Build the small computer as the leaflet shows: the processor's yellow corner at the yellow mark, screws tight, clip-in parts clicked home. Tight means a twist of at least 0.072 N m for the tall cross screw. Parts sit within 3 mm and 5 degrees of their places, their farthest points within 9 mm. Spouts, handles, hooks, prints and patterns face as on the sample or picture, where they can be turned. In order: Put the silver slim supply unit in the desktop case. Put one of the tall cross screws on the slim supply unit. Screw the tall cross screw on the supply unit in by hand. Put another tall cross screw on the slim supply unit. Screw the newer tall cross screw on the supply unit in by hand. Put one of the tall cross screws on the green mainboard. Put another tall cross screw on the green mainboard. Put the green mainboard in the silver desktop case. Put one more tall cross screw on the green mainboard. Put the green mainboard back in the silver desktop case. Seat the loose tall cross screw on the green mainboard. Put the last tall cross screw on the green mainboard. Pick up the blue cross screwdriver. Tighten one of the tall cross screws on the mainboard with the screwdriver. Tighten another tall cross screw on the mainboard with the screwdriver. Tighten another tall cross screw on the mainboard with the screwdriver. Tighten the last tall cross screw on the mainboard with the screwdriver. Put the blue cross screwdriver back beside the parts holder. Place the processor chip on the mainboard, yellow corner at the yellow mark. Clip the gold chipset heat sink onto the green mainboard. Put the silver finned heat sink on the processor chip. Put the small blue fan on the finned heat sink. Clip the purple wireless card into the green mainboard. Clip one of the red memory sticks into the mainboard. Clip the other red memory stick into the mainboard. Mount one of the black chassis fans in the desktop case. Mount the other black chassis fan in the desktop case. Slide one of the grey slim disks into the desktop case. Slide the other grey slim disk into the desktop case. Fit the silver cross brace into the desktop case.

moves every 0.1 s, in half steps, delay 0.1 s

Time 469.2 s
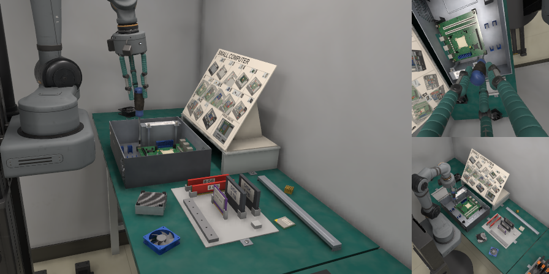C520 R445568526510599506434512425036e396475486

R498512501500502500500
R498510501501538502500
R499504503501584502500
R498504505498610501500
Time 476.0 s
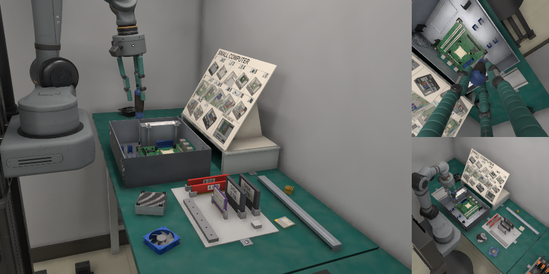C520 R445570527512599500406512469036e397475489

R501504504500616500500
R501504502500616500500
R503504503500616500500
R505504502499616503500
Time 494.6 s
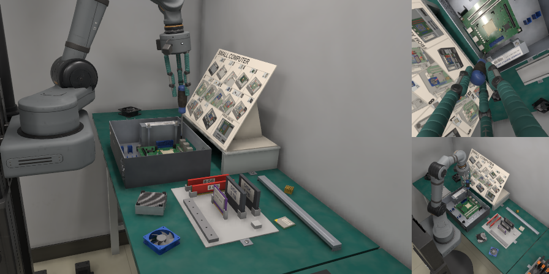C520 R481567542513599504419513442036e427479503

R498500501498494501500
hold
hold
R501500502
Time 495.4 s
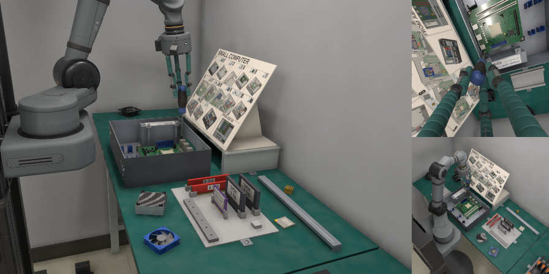C520 R481568542512599505427512432036e428479503

R499504503500590500500
R500504504500610500500
R501504504500614500500
R503504501502614499500
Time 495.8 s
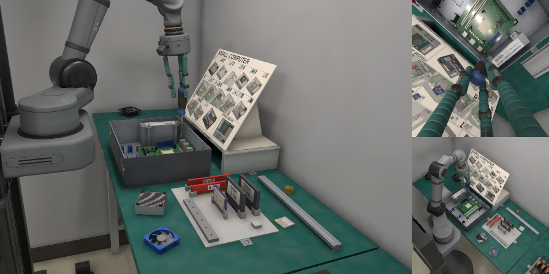C520 R480569543513599498403513480036e429481507

R503504501502616499500
R503504501500616500500e523526530
R503504501500616500500
R502504499500616500500
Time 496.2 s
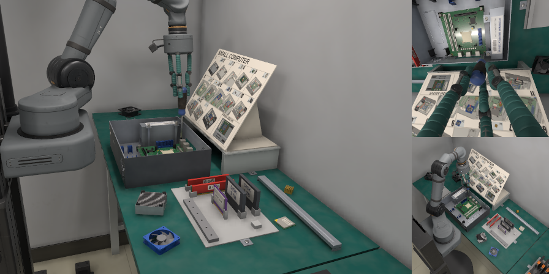C520 R481569544508599489420513559036e433485513

R504504499501614502500
R506504498501616502500
R504504499501616502500
R501504497500616500500
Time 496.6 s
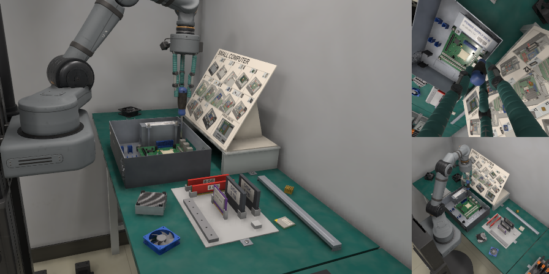C520 R482569544497599487492513599036e440489516

R501504497500610500500e511516496
R501504497500584500500
R501504497500556500500
R501504497498542501500
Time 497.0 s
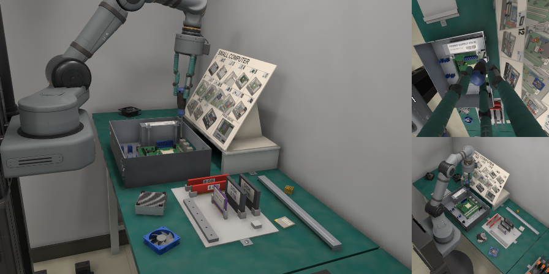C520 R482569543490599493562512578036e443492515

R502504499499538503500
R502504499500538500500
R499504498500544500500
R499504498500570500500
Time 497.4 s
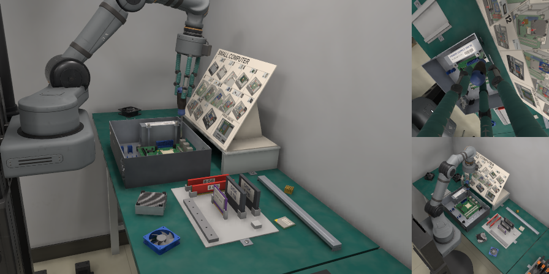C520 R483569543488599496582512557036e443492514

R501504497500598500500
R500504496501612502500
R500504496501614502500
R499504496498614501500e470506484
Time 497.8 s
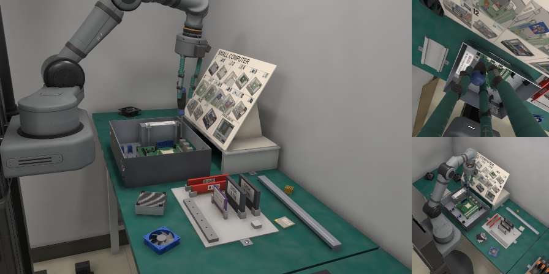C520 R483569542488599505599512496036e441491510

R497504499498608501500
R497504499498568501500
R500504500498526501500
hold
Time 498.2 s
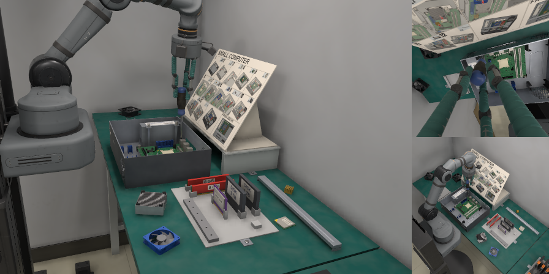C520 R482569542495599512573512433036e435492507

hold
hold
R499502498
R500496500
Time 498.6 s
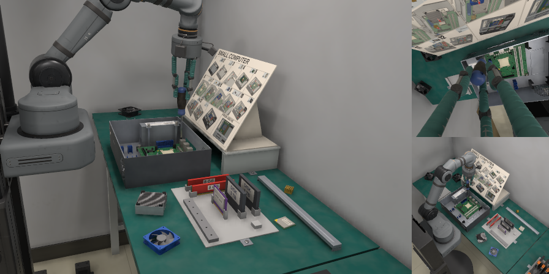C520 R482569542494599512571512431036e435492507

R500490500500492500500
R500488500499452498500
R501494502499408498500
R504500505500388500500
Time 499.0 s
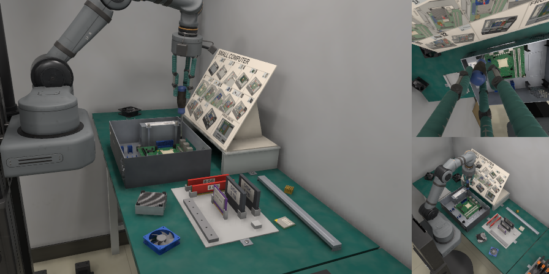C520 R482568542493599510581512442036e436491507

R502502506501384502500
R500500504500384500500
R499498503499384498500
R499500503502384499500
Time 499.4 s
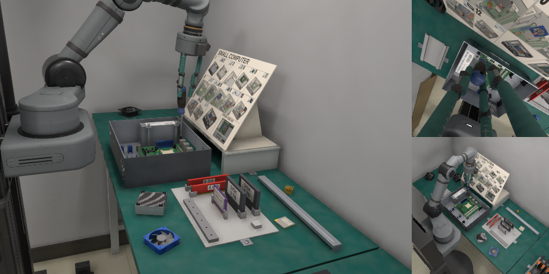C520 R483568543487599501597512521036e442491512

R499500503500386500500e500502515
R497500503500386500500
R493500505500384500500
R496500501500384500500
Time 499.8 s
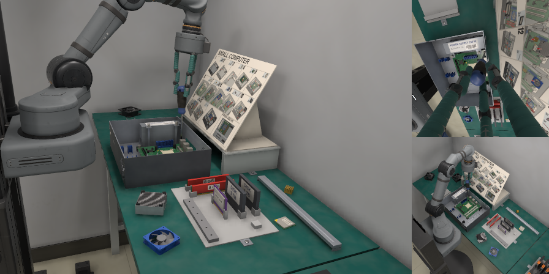C520 R482568543491599491548512587036e442491515

R497500499500384500500
R496500500500384500500
R496498500500384500500
R497498499500386500500
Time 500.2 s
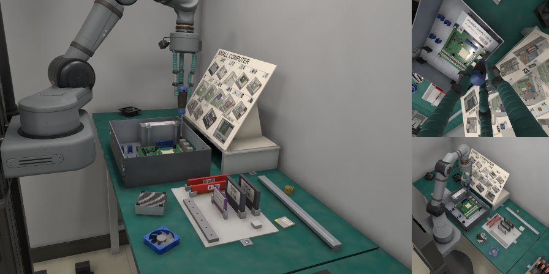C520 R482568543501599487465512593036e437487515

R499498498500386500500e468482480
R499498496500386500500
R497498497499384498500
R499500496499384498500
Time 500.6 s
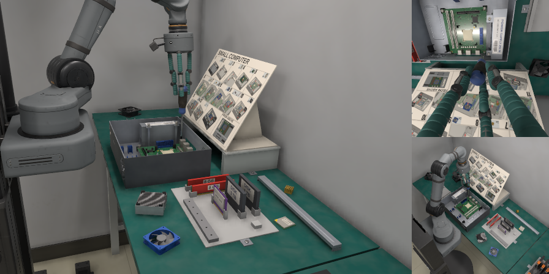C520 R481568543510599492407512534036e431483510

R500500496497384499500
R500498496498386501500
R501498497500394500500
R501498497500432500500
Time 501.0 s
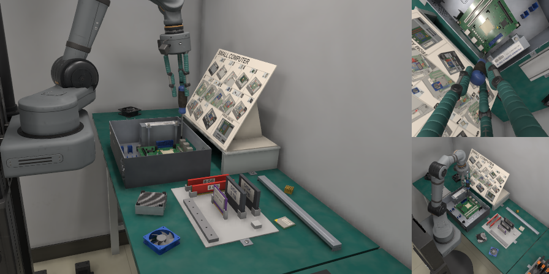C520 R481568542513599502413513452036e428479504

R502500499500474500500
R498500501e496504506
hold
hold
